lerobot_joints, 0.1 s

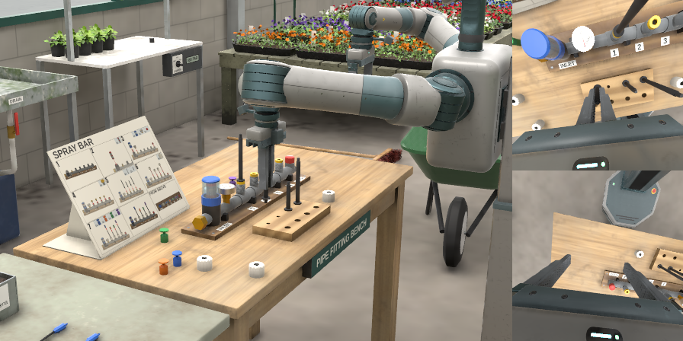R joints 107 59 -87 130 -72 97 -107, 440 -281 269, 0 0 -100, 0 100 0, 128. L joints 105 44 -113 118 94 -74 -116, 531 219 127, 0 0 -100, -13 -99 0, 11. Torso joints 689. Base. Camera -355 2110 842, 41 -86 -31, -90 -44 0
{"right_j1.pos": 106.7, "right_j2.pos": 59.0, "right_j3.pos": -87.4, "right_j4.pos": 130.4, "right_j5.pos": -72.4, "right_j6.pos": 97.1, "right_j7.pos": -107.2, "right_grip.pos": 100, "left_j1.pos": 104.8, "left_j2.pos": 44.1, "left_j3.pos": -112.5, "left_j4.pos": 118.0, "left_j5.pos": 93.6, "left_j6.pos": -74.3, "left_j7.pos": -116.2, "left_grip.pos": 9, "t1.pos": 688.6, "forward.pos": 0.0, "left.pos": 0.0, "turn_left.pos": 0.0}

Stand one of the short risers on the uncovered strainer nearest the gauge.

{"right_j1.pos": 106.8, "right_j2.pos": 59.0, "right_j3.pos": -87.4, "right_j4.pos": 130.4, "right_j5.pos": -72.4, "right_j6.pos": 97.1, "right_j7.pos": -107.2, "right_grip.pos": 100, "left_j1.pos": 105.1, "left_j2.pos": 34.8, "left_j3.pos": -109.0, "left_j4.pos": 108.7, "left_j5.pos": 98.3, "left_j6.pos": -76.4, "left_j7.pos": -116.7, "left_grip.pos": 0, "t1.pos": 688.5, "forward.pos": -0.2, "left.pos": 0.2, "turn_left.pos": 0.0}
